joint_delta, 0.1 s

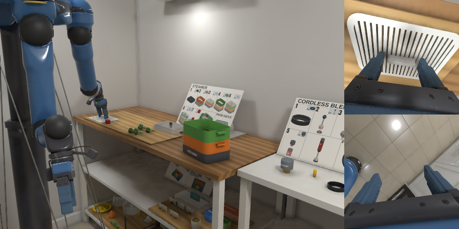R joints 57 -7 118 0 -92 105, 288 -535 84, 19 -29 -94, 27 -90 33, 94. L joints 101 30 61 10 -85 -56, 10 771 32, 15 15 -98, -71 71 0, 74. Torso joints 790. Base. Camera 629 -1308 530, -6 97 -22, 100 7 0

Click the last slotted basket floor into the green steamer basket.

L500498503500499500460 B500500500
